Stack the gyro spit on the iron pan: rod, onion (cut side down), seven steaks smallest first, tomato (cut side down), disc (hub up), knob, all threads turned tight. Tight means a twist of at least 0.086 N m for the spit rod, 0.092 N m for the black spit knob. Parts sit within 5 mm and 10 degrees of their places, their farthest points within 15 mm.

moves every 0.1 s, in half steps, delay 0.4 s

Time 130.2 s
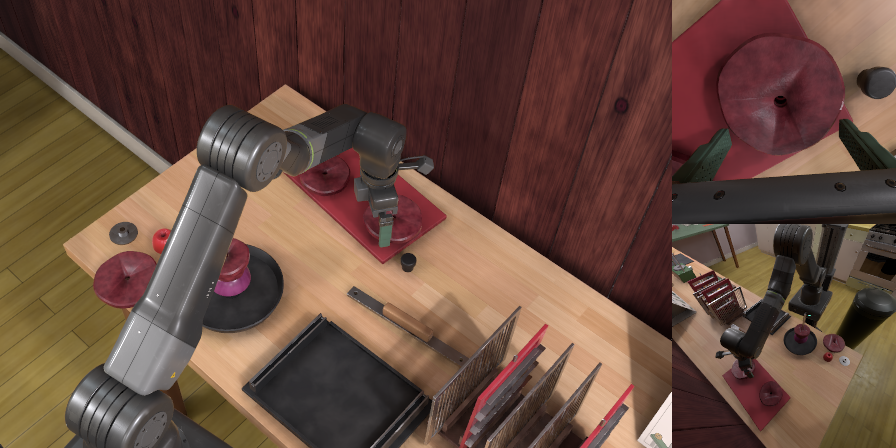C552 R521848521500600500521500402110e466736467

hold
R498498500500500500473
hold
hold
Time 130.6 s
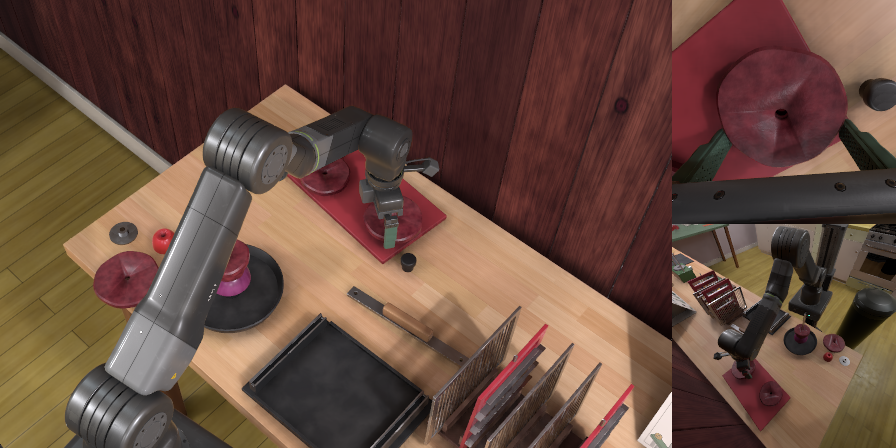C552 R523849521500600500522500402110e468738468

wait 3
R496480499
R492462500
R473458502
R450468506500498500500
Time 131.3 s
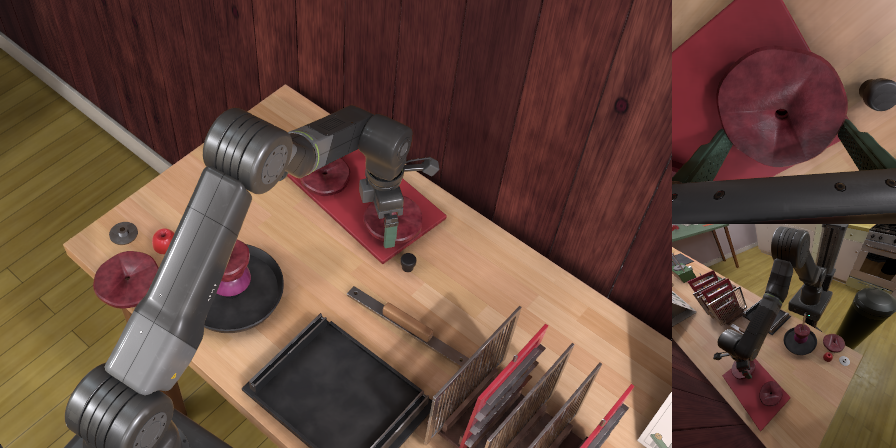C552 R523849522500600500522500402108e468738468

R424484512500496500500
R404500516500496500500
R396506519500496500500
R394506518500496500500
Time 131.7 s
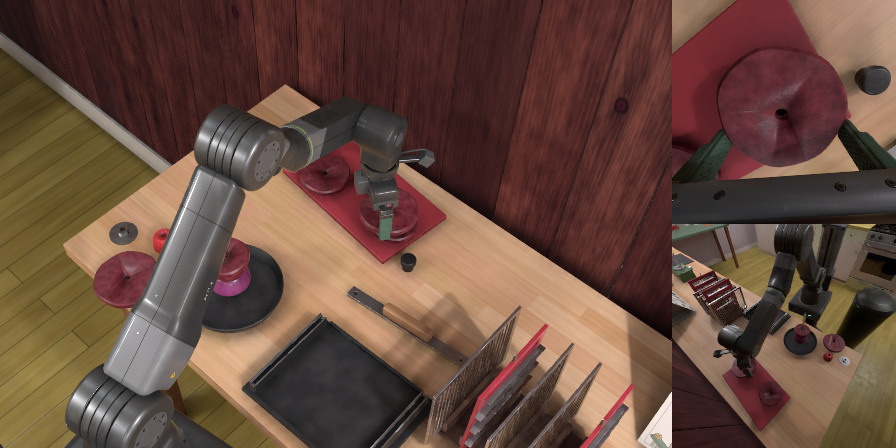C552 R519842522500600500522500402108e465735466

R394508518500496500500
R396508517500496500500
R396506517500496500500
R396506517502496500500
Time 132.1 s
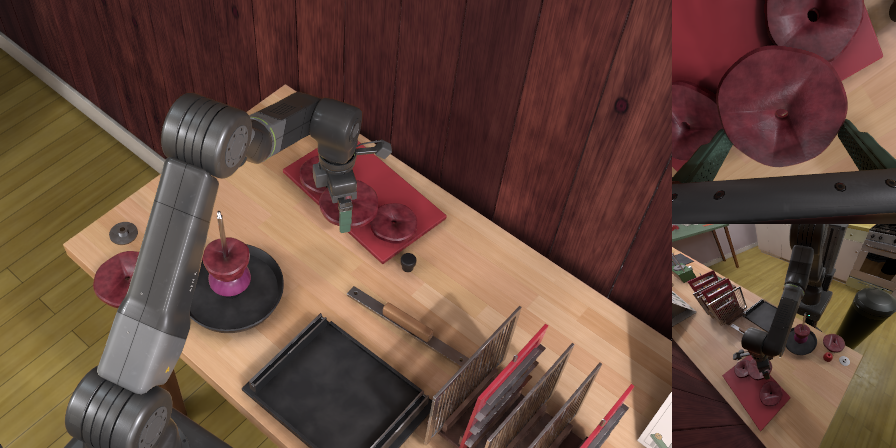C552 R498842526500600500525500403108e455729467

R396508517502496502500
R400510518500496502500
R411514514500496500500
R428522511500496500500
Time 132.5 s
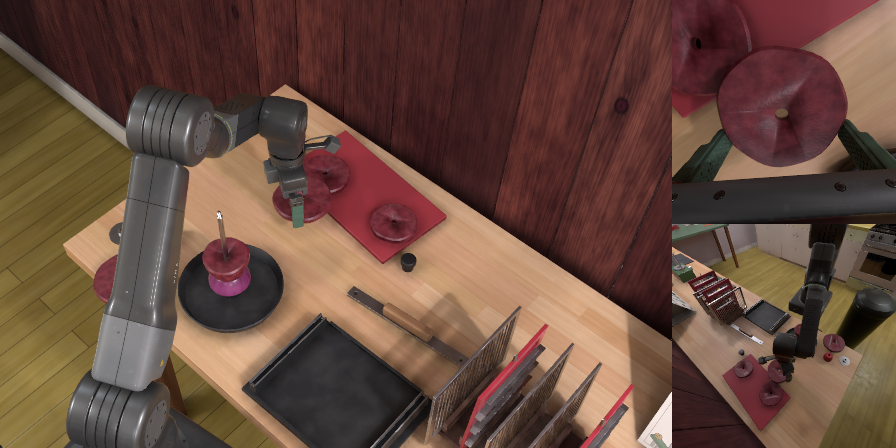C552 R475845530501600500528500404108e442726468

R460530506
R485534501500498500500
R498528498
R501518496
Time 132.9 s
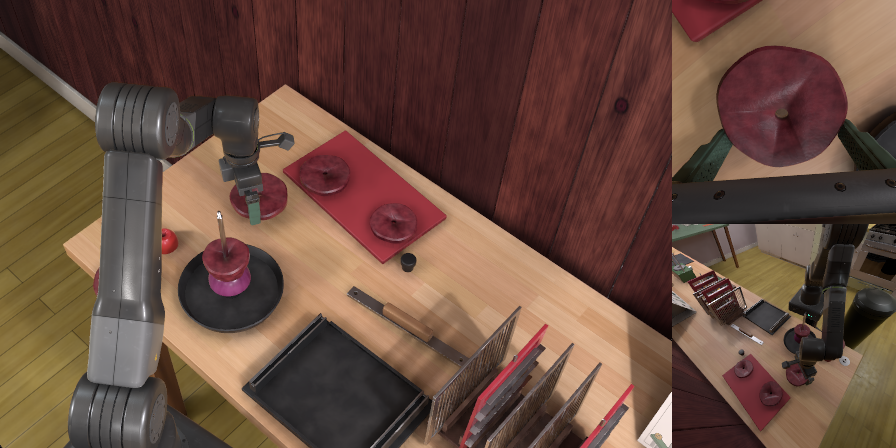C552 R454848534500600500531500405108e431726470

R503508497
R502500498
R500498498
hold
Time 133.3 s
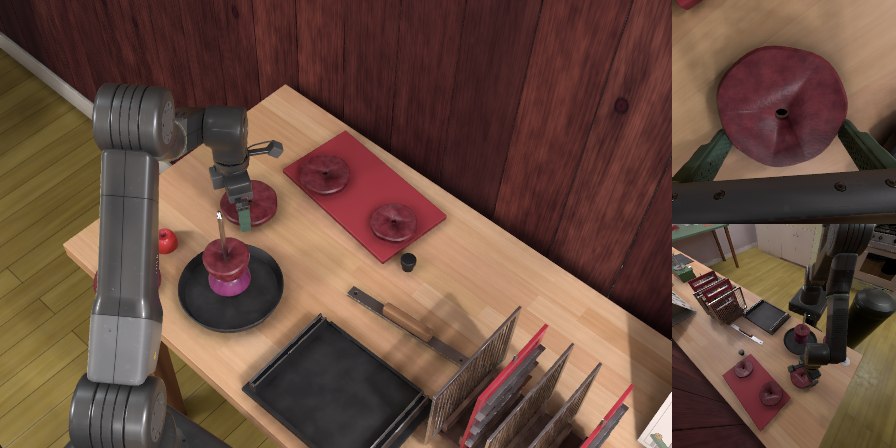C552 R451855535500600499532499405108e428729474

R500498498500500500510
hold
R498498498
R491490494
R486480491
R492460490502500498500
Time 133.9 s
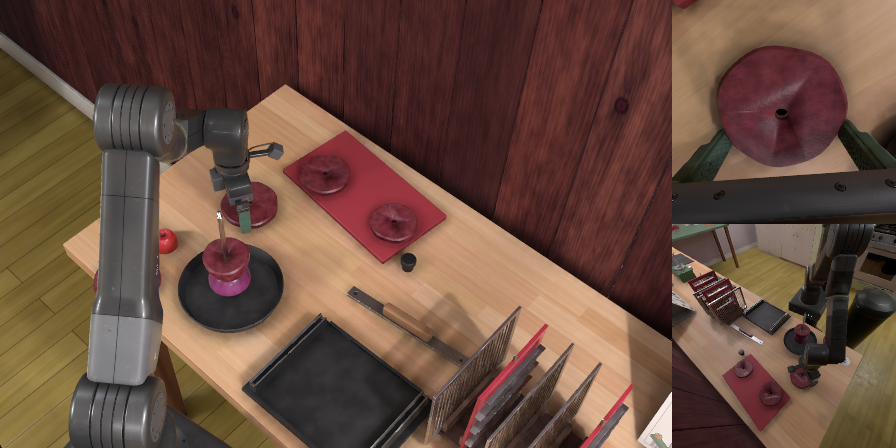C552 R451856535500600500532500405108e428730475

R510444492503500495500
R550446488505502485500
R585462483508504473500
R602474483509504469500
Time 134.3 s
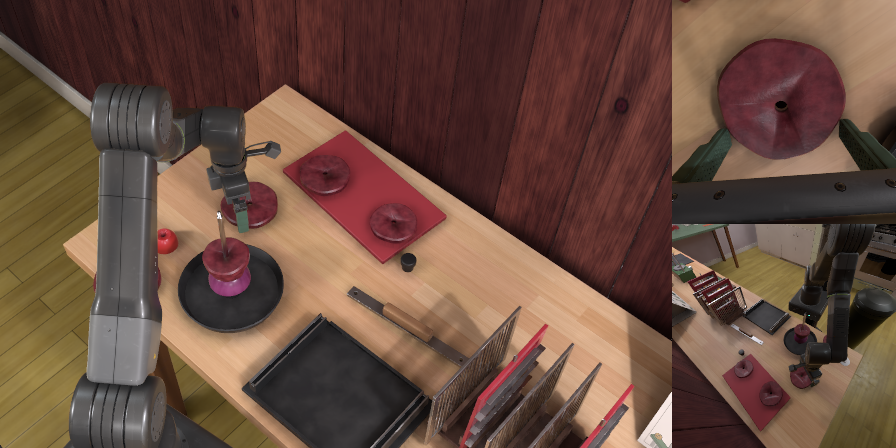C552 R449854534500600500532500405110e427728473

R606476484511504470500
R606476484511504468500
R606476482509504467500
R608480482509504467500
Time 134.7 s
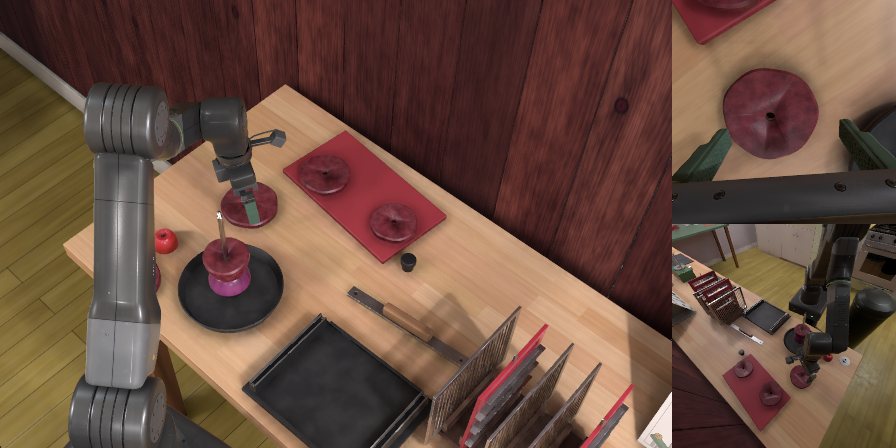C552 R459843532512599504530500405110e428722467

R608484482509504465500
R608490482509504465500
R606496482509504465500
R600504482509502467500
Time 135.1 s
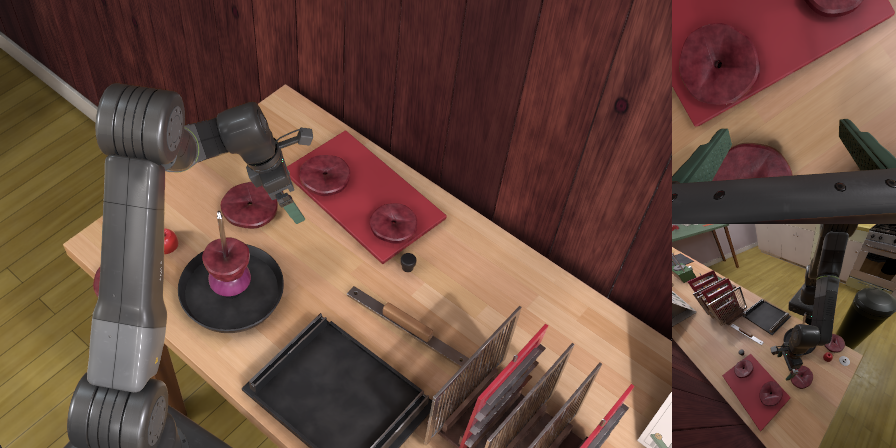C552 R482838529535593510528500404110e434720463

R589512484509502469500
R574516487507502475500
R557516490506502481500
R539512492503502486500
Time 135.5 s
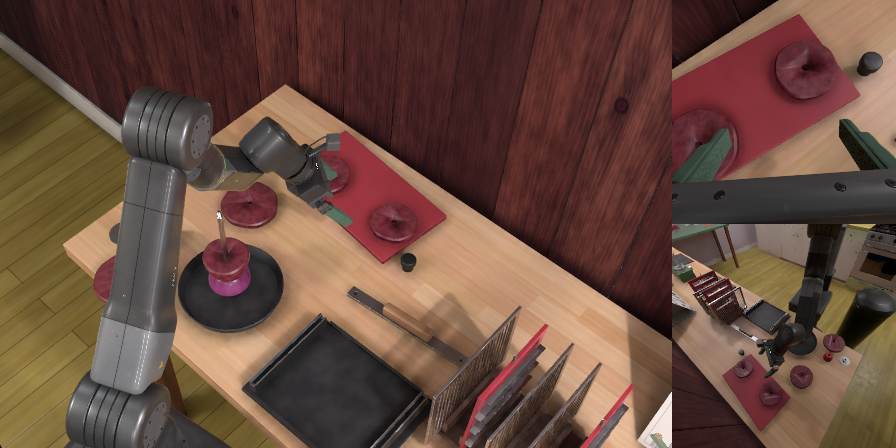C552 R506836525558581514524500403110e444722462

R524508495502500490500
hold
hold
R498498500
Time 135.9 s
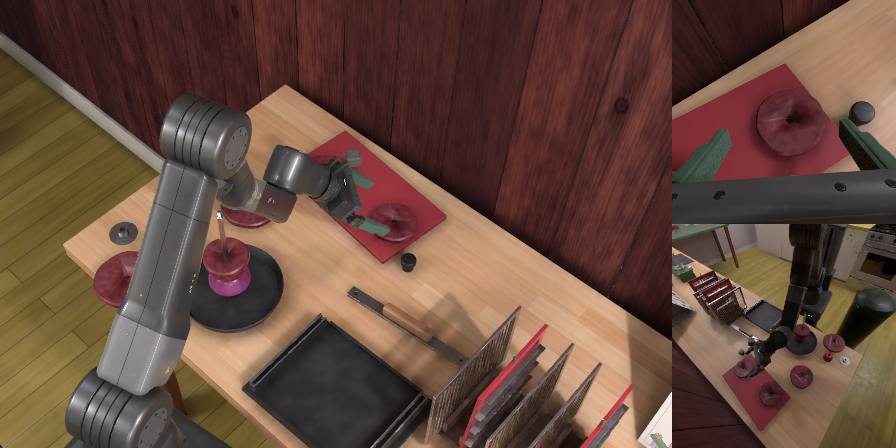C552 R523840522572568517523500403110e456727464

hold
R500502498
R508512500500498500500
R514524501500496500500
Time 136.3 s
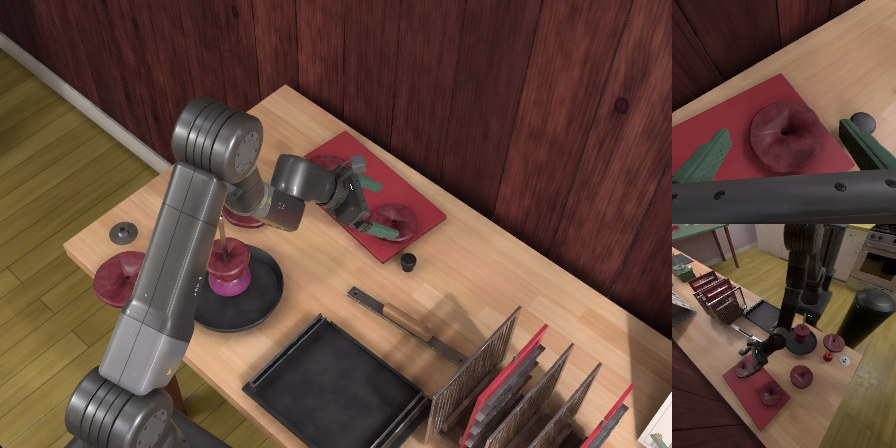C552 R526841522575564517522500403110e459729465

R520534502
R520536502500498500500
R516528503
R510518502
R504508501
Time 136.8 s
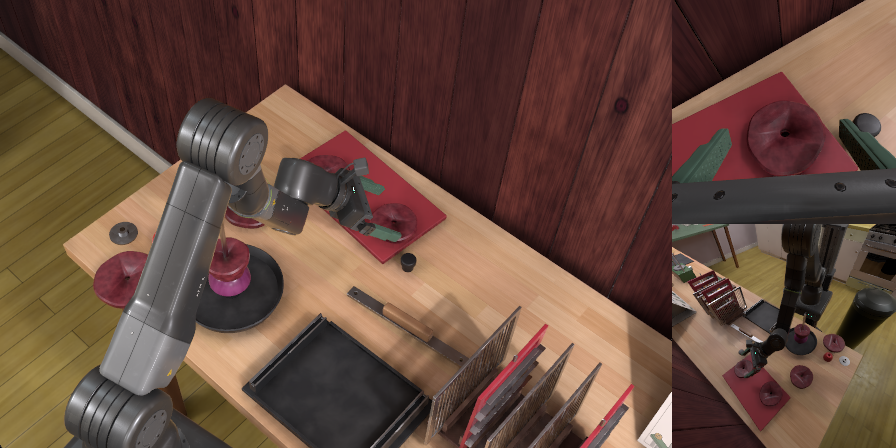C552 R527844522574564518524500403110e461731466

hold
R498498498
R498498498500500500460
R498498498500500500460
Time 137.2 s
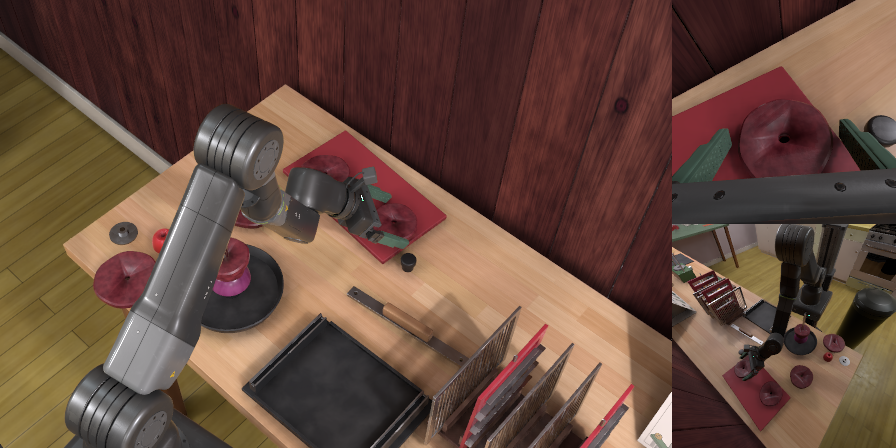C552 R531850523574564519525500403110e465737468

R498498498500500500460
hold
R500498500500500500460
R500498500502500500490
R498498498502500500490
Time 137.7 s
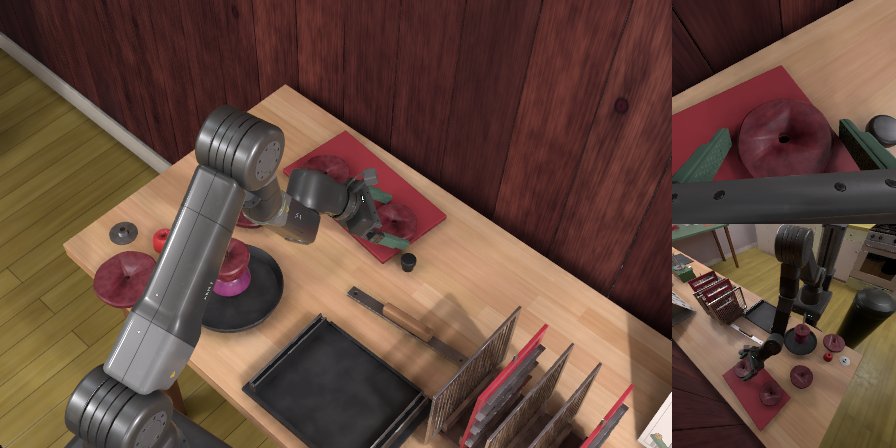C552 R531851523574564519525500403110e466737468

R498500498500500500490
hold
hold
hold
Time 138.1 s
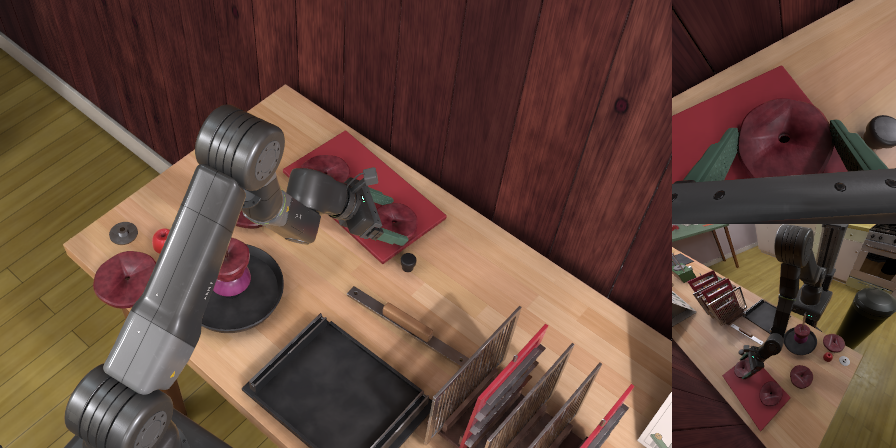C552 R531851523574565519525500403091e466737468

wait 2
R498480498
R497462497
R493446492
R489438485
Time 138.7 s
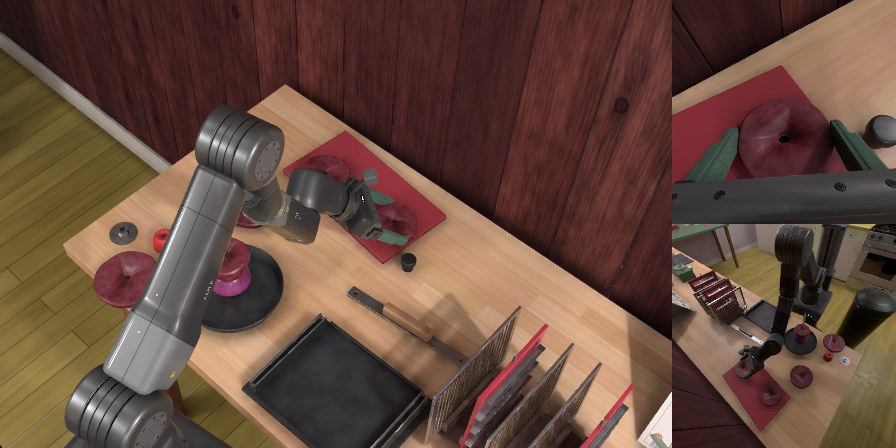C552 R531851523574564519525500403091e466737468

R477432473
R467428462
R459424454
R456422450
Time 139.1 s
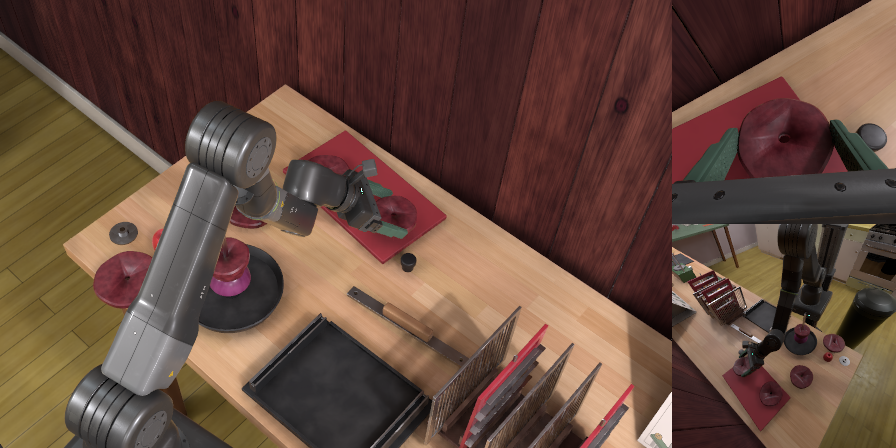C552 R530842522574565519525500403091e463732465

R452420449
R449420450
R444422453
R442426457
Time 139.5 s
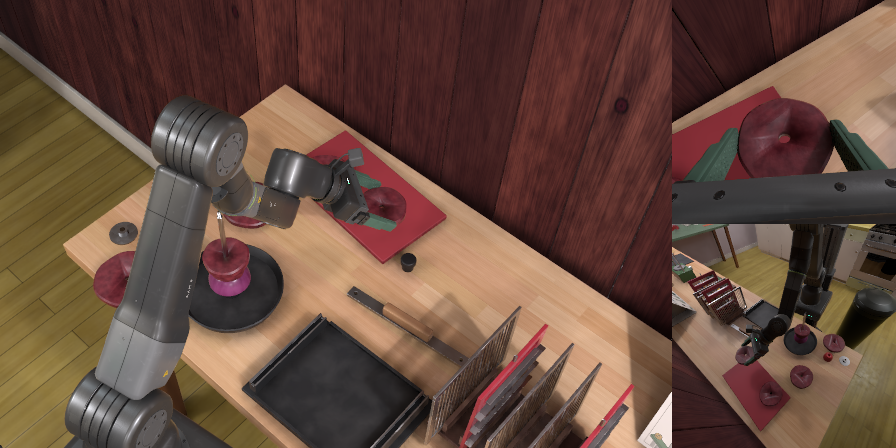C552 R523826514574565519525500403091e454719455

R434428464
R427432470500502498500
R419436477
R414442484
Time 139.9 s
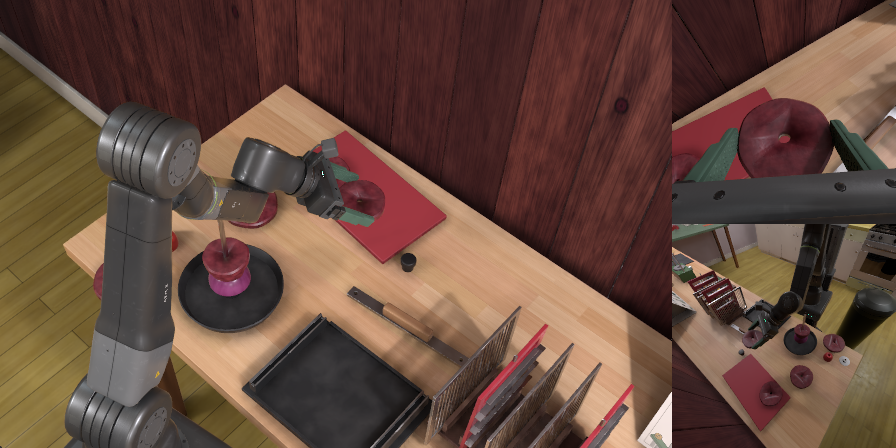C552 R511809503574565519525500403091e442706439

R411448487
R406456488
R404466482
R403478475
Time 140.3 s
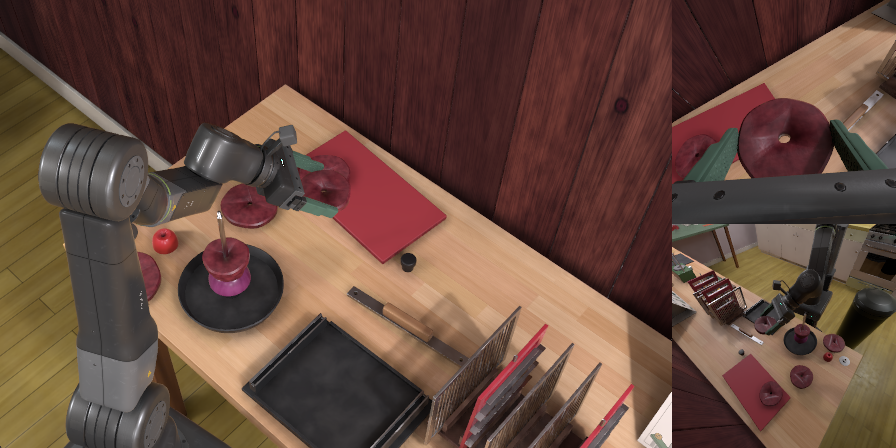C552 R494795497575564519524500403091e429699423

R409492468
R416504464
R431512467500502502500
R446516474
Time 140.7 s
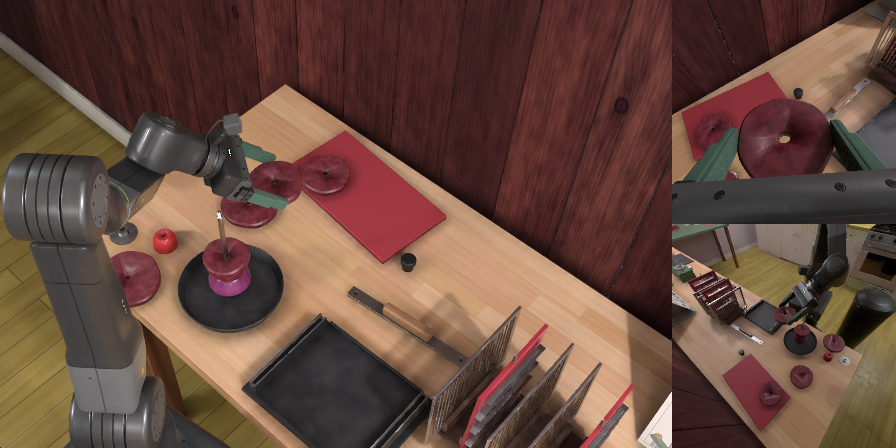C552 R474786494575564519524500403091e421696411

R464516484
R479514492
R491506496
hold
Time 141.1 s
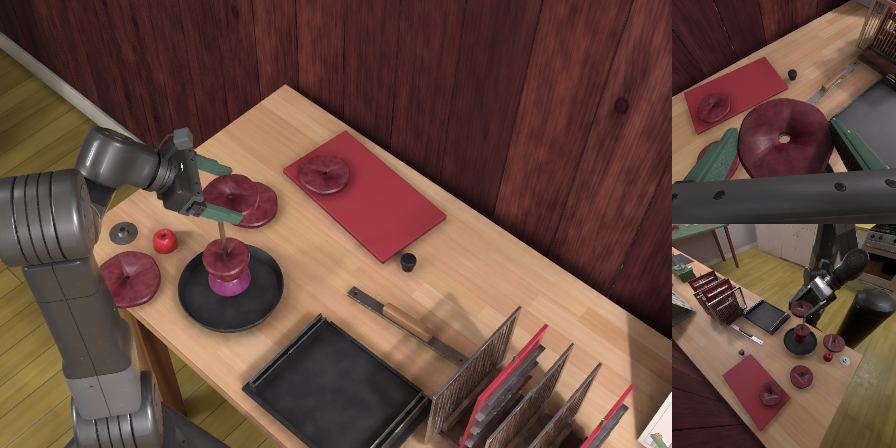C552 R457787486575564519524500403091e419695403

hold
hold
hold
R502500500
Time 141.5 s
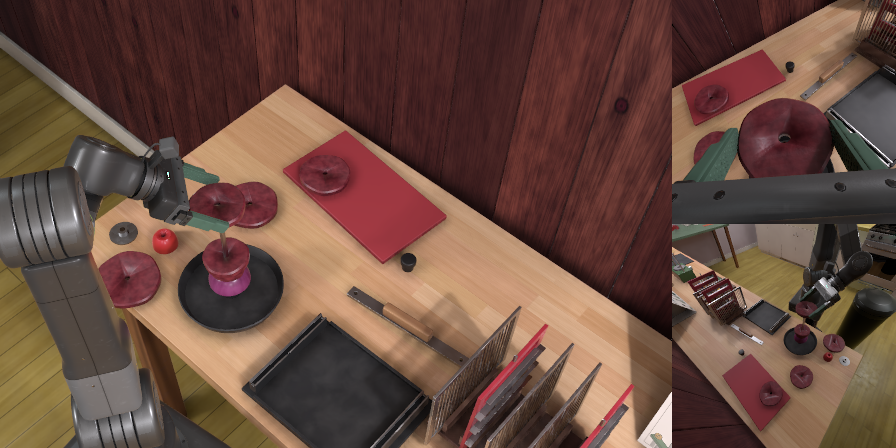C552 R452790485574564518524500403091e418695404

hold
R502500500
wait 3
R500510498
R500522498
R500526500
R500528500
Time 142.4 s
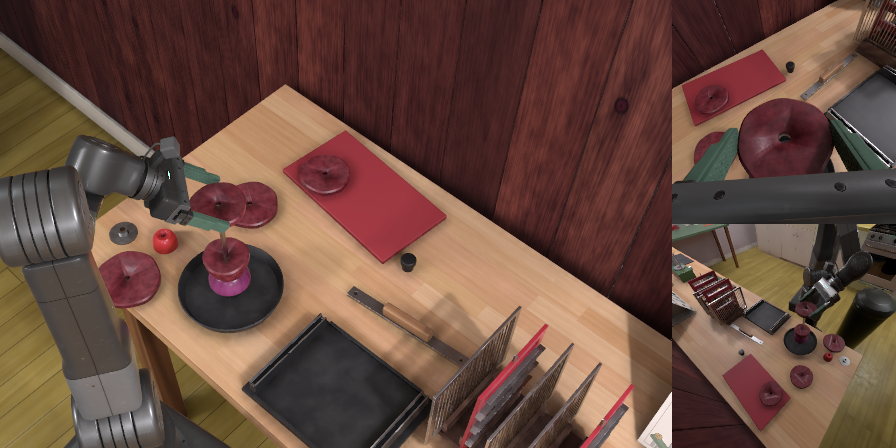C552 R453790485574564518524500403091e418695404

R500528498
R500532498
R500552498
R502574500
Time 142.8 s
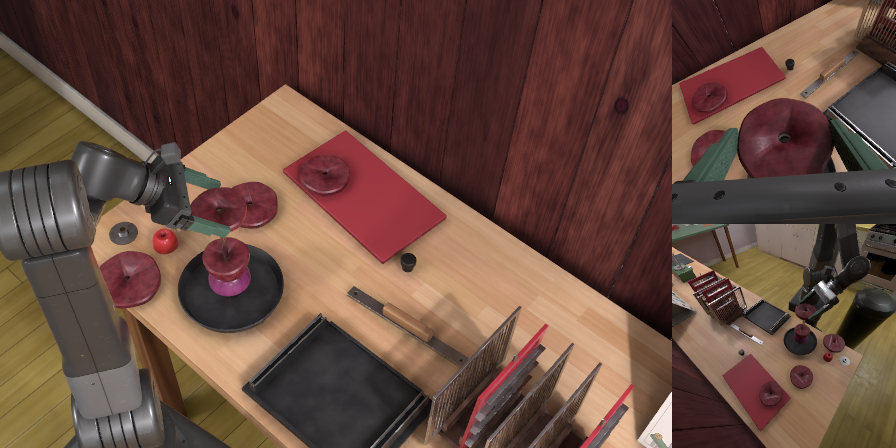C552 R452794485575564518524500403091e417696407

R502586498
R502590498
R502586498
R502576498
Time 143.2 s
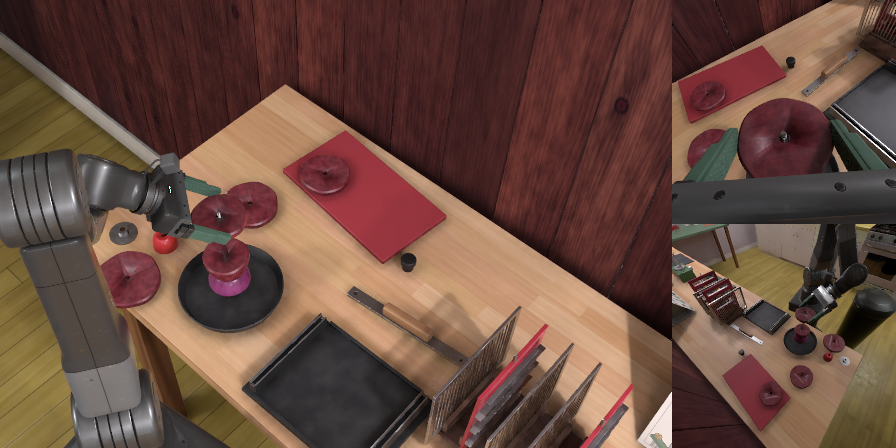C552 R452799485576562519524501403091e416696413

R502562498
R502552498
R502544498
R502536498
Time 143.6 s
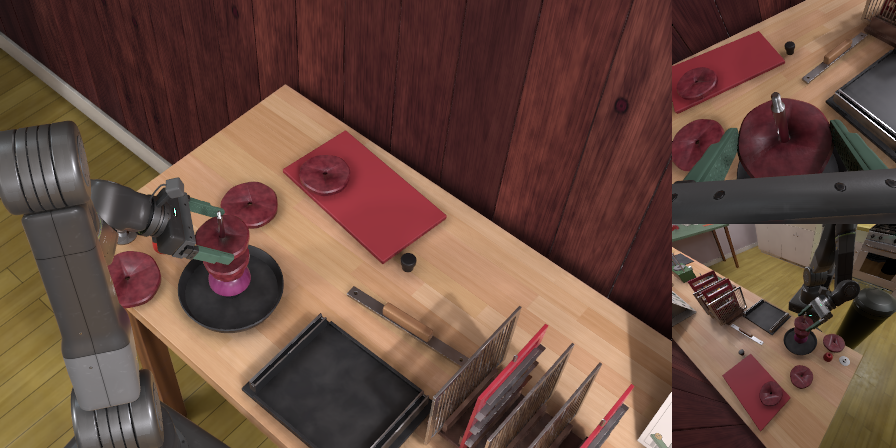C552 R452814485576562519524501403091e413700428

R502526498
hold
hold
R502512498
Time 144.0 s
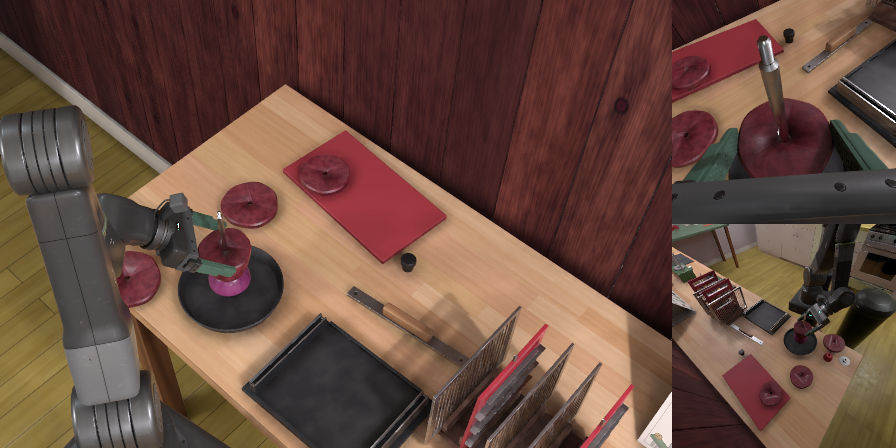C552 R452822485576562519524501403091e412704437

R502504498499500506516
hold
R500502498
hold
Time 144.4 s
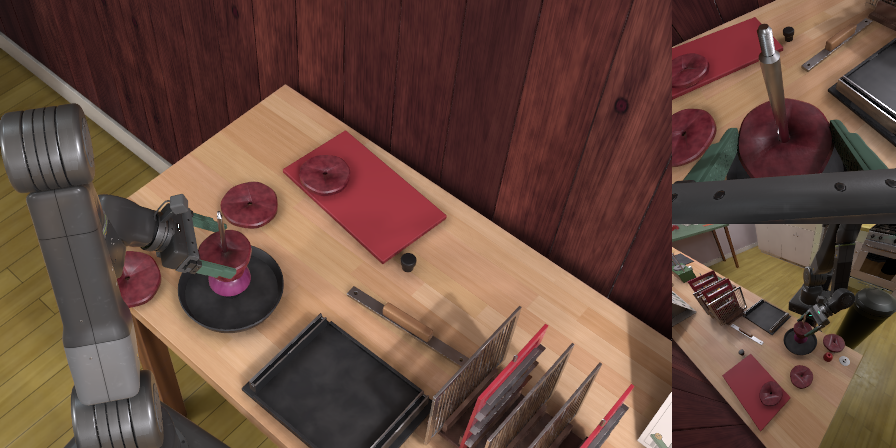C552 R452823485576562518524500403091e411704438

hold
hold
R498498498
R485492495
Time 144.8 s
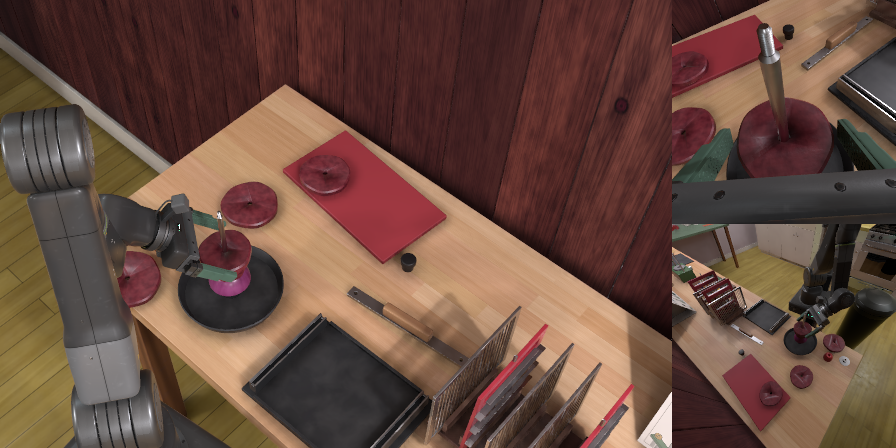C552 R452823485575564518524500403107e412704437

R465482493500500500503
R439468497
R427462509500502500500
R439468544500506500500
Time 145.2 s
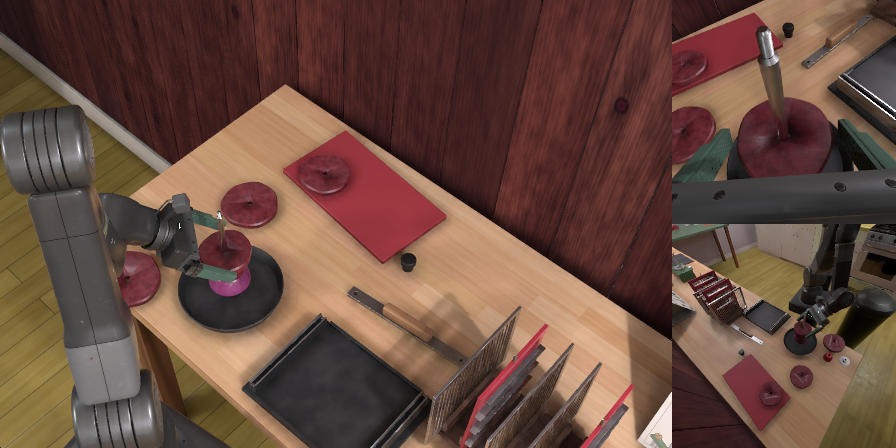C552 R452823485574564518524500403107e412703436

R460480581500508500500
R480490602500510500500
R498498604500510500500
R522508597500510500500
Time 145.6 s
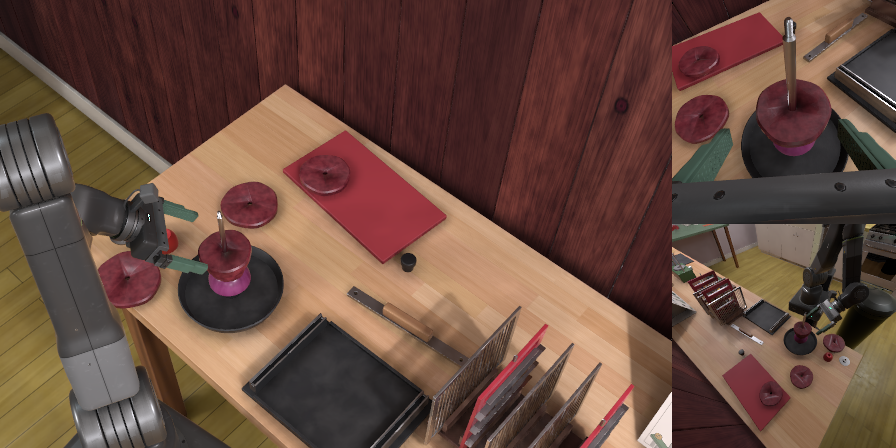C552 R438816486575564518523500403107e406701429

R542518591502510500500
R560526582502510500500
R572532573500510498500
R578536564500510498500
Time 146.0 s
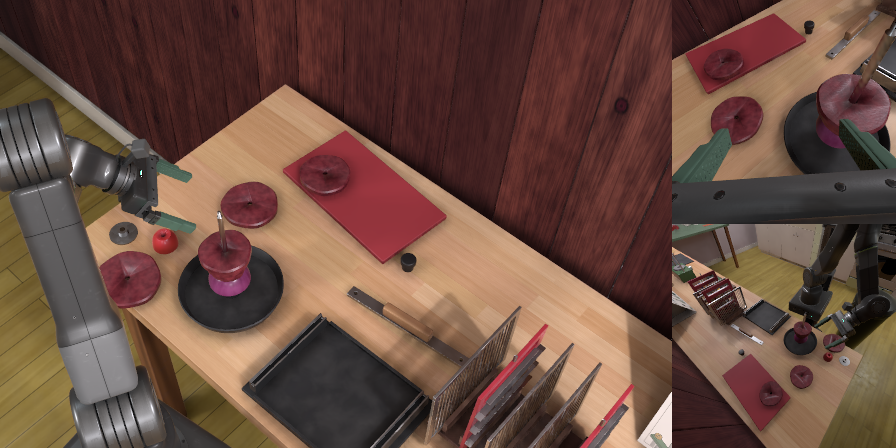C552 R435814508576564511515500401110e403707441

R582538558502508500500
R584538555502508500500
R585538553502508498500
R584538555502508498500
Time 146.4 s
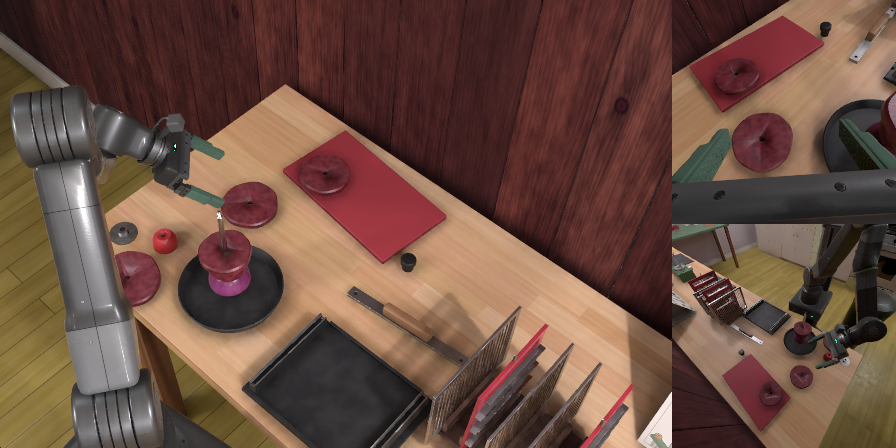C552 R449821526577564504506499400110e406716458

R585538553500508500500
R581536550500508500500
R576534547502508498500
R565528540502506498500
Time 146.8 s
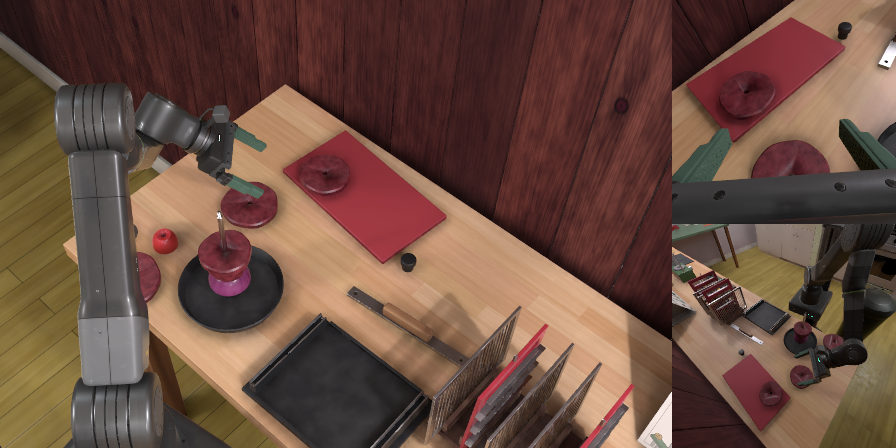C552 R467830539577564499499500400110e415727472

R553522532500504500500
R536514522500504500500
R524510513
hold
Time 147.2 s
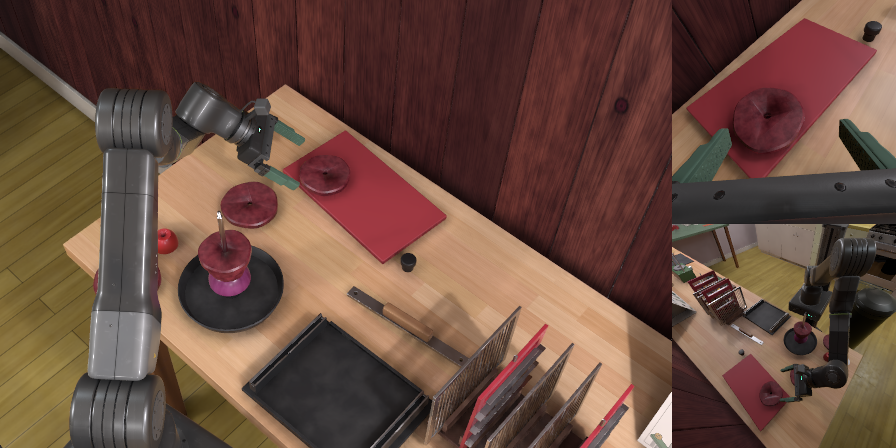C552 R484838550576564494493500400110e425740484

R502500498
hold
hold
hold
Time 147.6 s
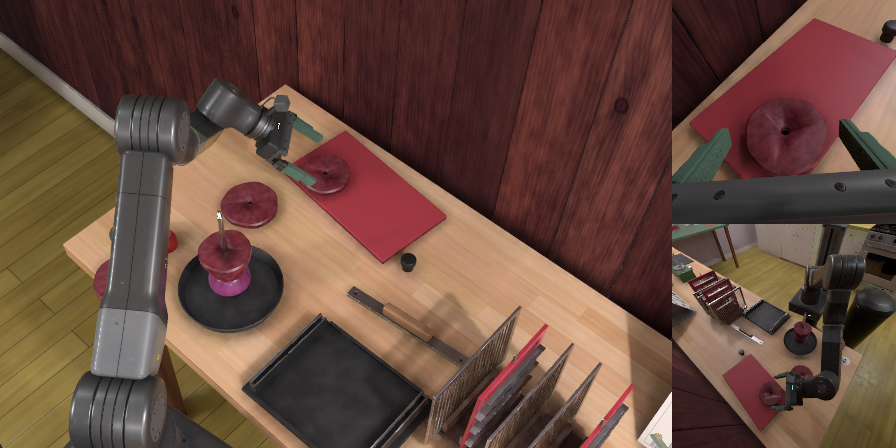C552 R491841555576564492490499400110e430749489

hold
R501496496
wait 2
R501498496
hold
R503500497
R507512497500496500500
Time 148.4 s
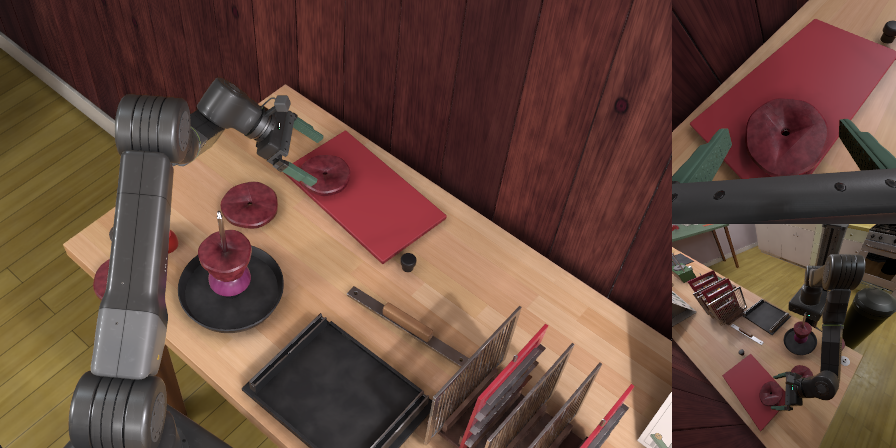C552 R491841555576564492490500400110e430749489

R513526497500492500500
R519534496502492500500
R521536496
R517530496500498500500
R511518496
R507506497
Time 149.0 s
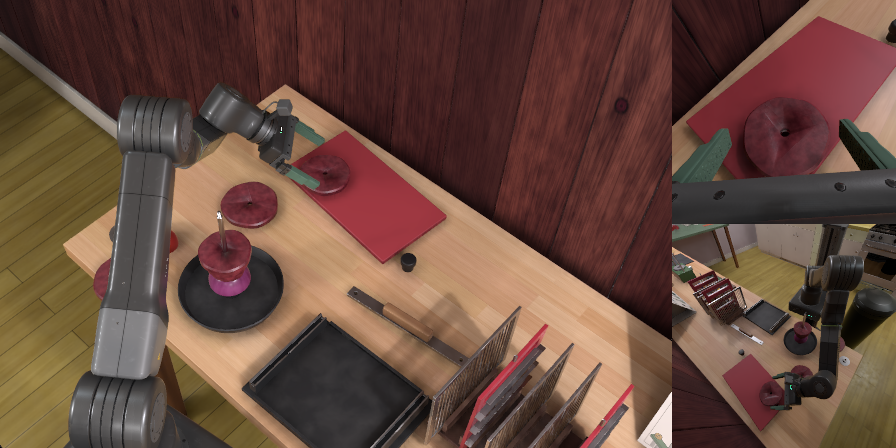C552 R493844555577564495493500400110e431749489

hold
hold
R499498496500500500460
R499498496500500500460
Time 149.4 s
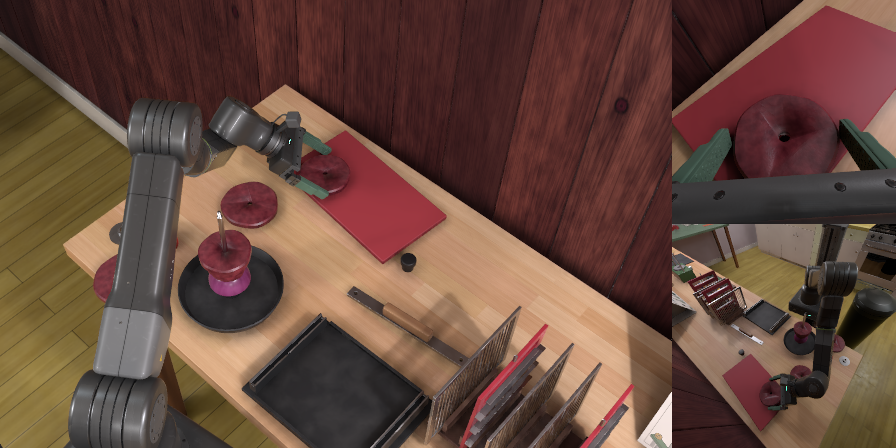C552 R496851555577564497496500400110e434753490

R500498498500500500460
hold
hold
R500498498502500500490
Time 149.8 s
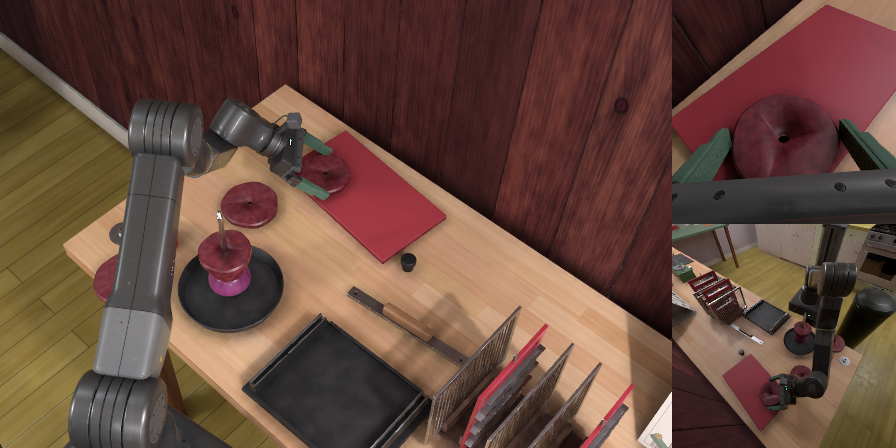C552 R496851555577564497496500400110e434753491

R500498498502500500490
R500498498500500500490
hold
hold
hold
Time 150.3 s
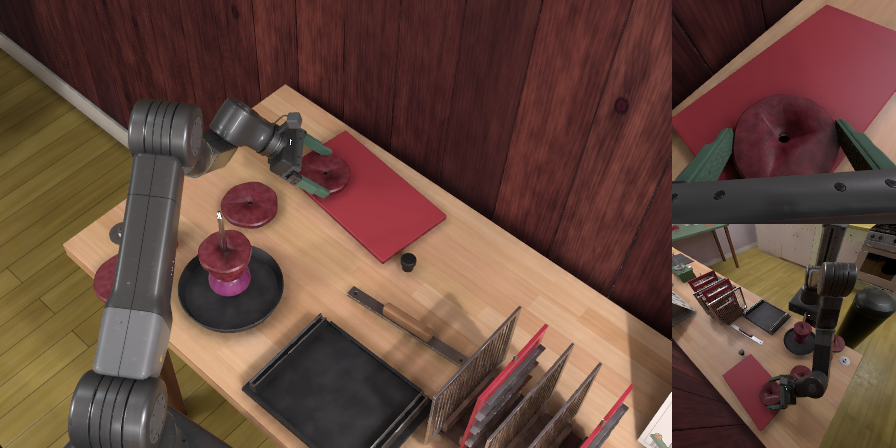C552 R497851555577564497496500400102e434753491

R501498496
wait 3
R500480498
R499458496
R494442489
R488436479
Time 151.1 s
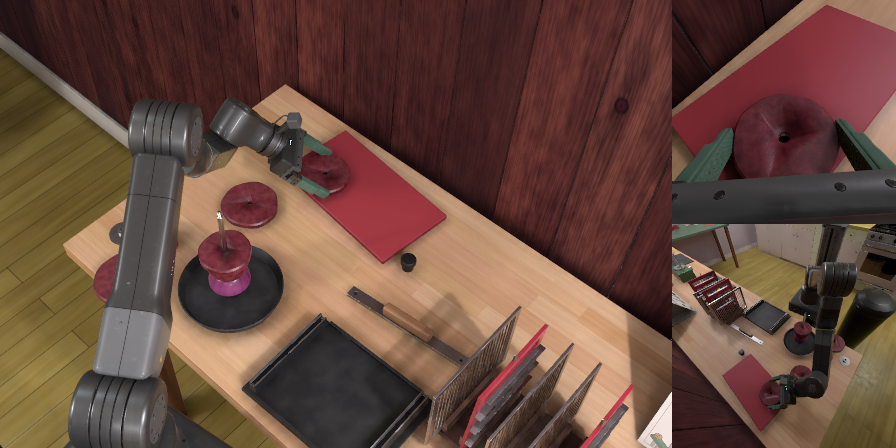C552 R497851555577564496496500400102e434753491

R481432465500502500500
R472428451
R463426441
R460422436500502500500
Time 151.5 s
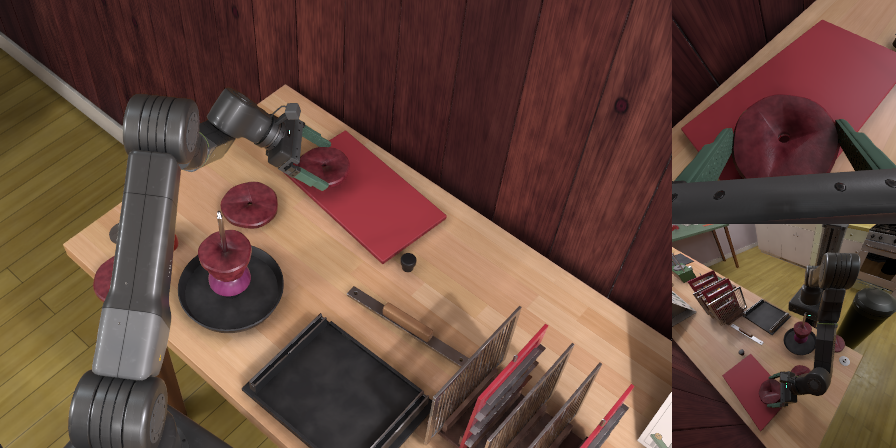C552 R496842553577564497496500400102e433748488

R461422432
R461422432500504500500
R461420434
R461420434
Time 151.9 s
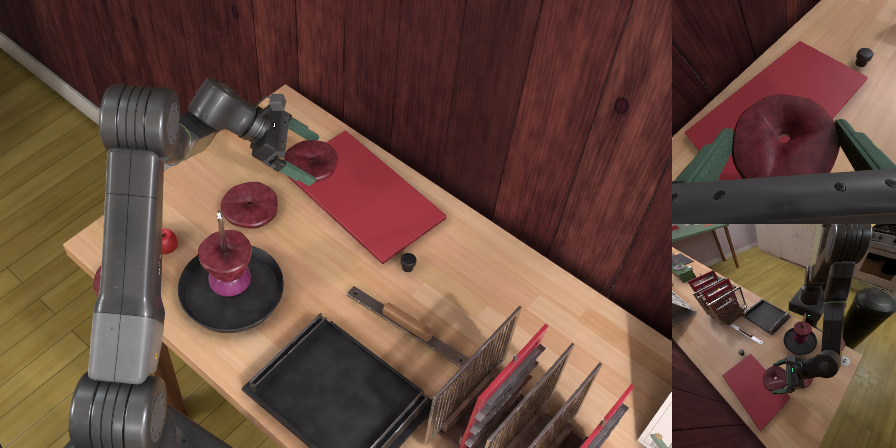C552 R489826542577564496495500400102e429733478

R459422432500502500500
R459422432500504500500
R459424432
R458428430
